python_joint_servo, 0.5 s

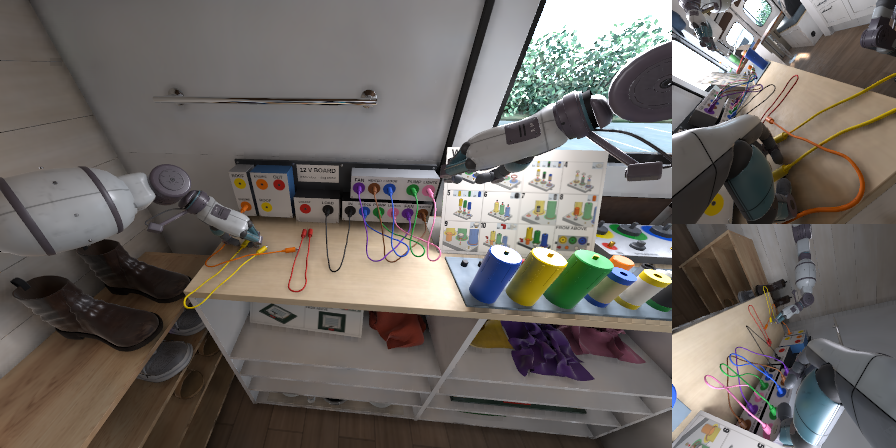R joints 147 75 -95 120 102 -49 -54, 708 -280 253, 64 -6 -77, 9 100 -1, 14, tips 24 34 133, 26 82 136, 9 54 93. L joints 121 60 -93 93 120 -55 -84, 787 277 3, 32 -5 -94, 14 99 0, 13, tips 24 -34 133, 26 -82 135, 9 -54 92. Torso joints 288. Base. Head 0 35. Camera 263 0 454, 81 0 -58, 0 -100 0
right.servo_j([2.563, 1.313, -1.655, 2.087, 1.773, -0.858, -0.934])
right.gripper.move(0.014)
right.move_thumb(0.024, 0.034, 0.133)
right.move_index(0.026, 0.082, 0.136)
right.move_middle(0.009, 0.054, 0.093)
left.servo_j([2.117, 1.052, -1.622, 1.626, 2.090, -0.956, -1.461])
left.gripper.move(0.013)
left.move_thumb(0.024, -0.034, 0.133)
left.move_index(0.026, -0.082, 0.135)
left.move_middle(0.009, -0.054, 0.092)
torso.move(0.288)
base.move(0.000, 0.000, 0.000)
head.move(-0.002, 0.619)

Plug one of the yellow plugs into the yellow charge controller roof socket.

right.servo_j([2.561, 1.311, -1.657, 2.086, 1.772, -0.857, -0.934])
right.move_thumb(0.024, 0.033, 0.133)
left.servo_j([2.133, 0.995, -1.649, 1.537, 2.142, -1.062, -1.438])
left.gripper.move(0.014)
left.move_index(0.025, -0.083, 0.136)
left.move_middle(0.009, -0.053, 0.092)
torso.move(0.289)
